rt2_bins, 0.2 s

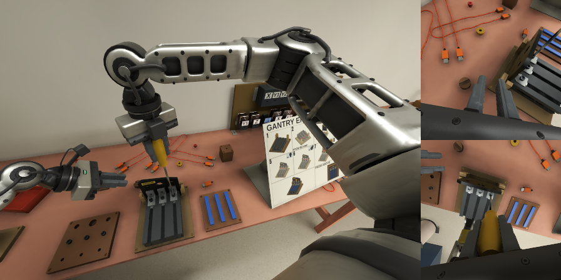R 407 -19 275, -1 0 -100, 34 -94 0, 25. L 488 126 130, 15 -70 -70, -98 -20 -1, 18. Base. Camera 118 -35 538, 70 -31 -64, -41 -91 0

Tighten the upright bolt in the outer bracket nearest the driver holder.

0 128 128 125 128 128 128 219 128 128 128 128 128 128 213 128 128 128
